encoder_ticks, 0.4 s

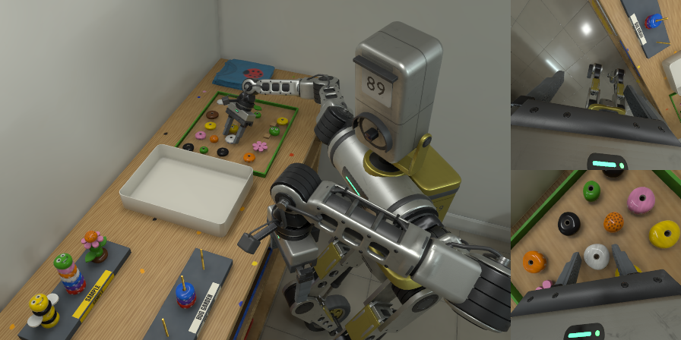R joints 117 120 -124 72 -71 65 -73, 227 -657 30, 47 17 -87, 35 -94 0, 57. L joints 152 40 -120 101 136 -97 52, 358 186 400, 0 0 -100, 0 -100 0, 110. Torso joints 357. Base. Camera 563 589 1069, -24 -69 -69, -95 33 1
3384,3410,638,2867,1245,2792,1219,57,3778,2503,687,3198,3597,941,2635,110,357,0,0,2048

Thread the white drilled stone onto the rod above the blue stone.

3392,3408,619,2860,1250,2781,1211,57,3778,2503,687,3198,3597,941,2635,110,357,0,0,2048
